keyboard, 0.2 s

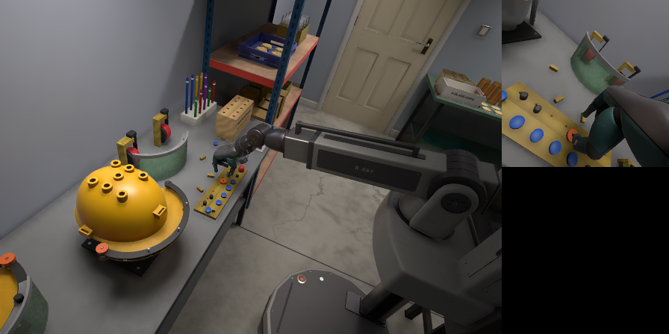R 21 708 775, 4 100 -1, -93 4 37, 17, tips 15 22 122, 15 72 123, 6 36 86, -9 31 78, -18 32 70. Base. Camera 782, 12 65 75, 98 -18 0

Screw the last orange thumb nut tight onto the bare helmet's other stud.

> d13 f16 w7
